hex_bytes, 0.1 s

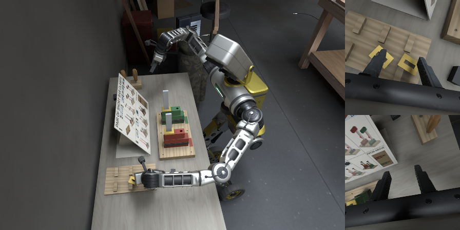R -128 836 1164, -42 91 2, 4 0 100, 49. L -146 1031 556, -26 79 56, 95 12 27, 64. Base. Camera 1102, 0 74 68, 100 1 0

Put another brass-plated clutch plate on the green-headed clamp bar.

8008008008008008008E680383E7F275B7B19226B5800800800
